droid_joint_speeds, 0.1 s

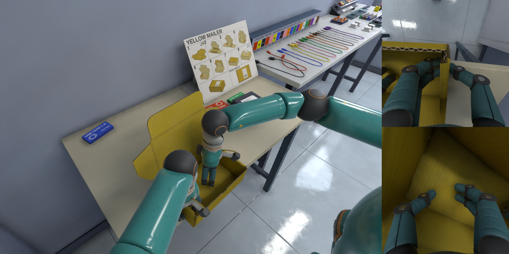R joints 125 15 -76 63 -87 90 123, 510 144 820, 0 0 -100, -67 74 0, 36, tips 0 -27 145, 12 25 147, -12 26 147. L joints 121 94 -90 121 -79 77 149, 446 290 823, 0 -3 -100, -12 99 -3, 4, tips 0 11 142, 12 -10 144, -12 -10 144. Torso joints 333. Base. Camera 201 454 1444, 59 -44 -68, -60 -80 0

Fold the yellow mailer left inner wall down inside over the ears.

[0.00, 0.00, 0.00, 0.00, 0.00, 0.00, 0.00, 0.67, 0.000, 0.000, 0.000, 0.000, 0.000, 0.000, 0.000, 0.000, 0.000, -0.06, 0.14, 0.03, -0.01, 0.13, -0.17, -0.19, 1.00, 0.000, 0.000, 0.000, 0.000, 0.012, -0.004, 0.000, 0.009, 0.002, 0.000, 0.000, 0.000, 0.00]
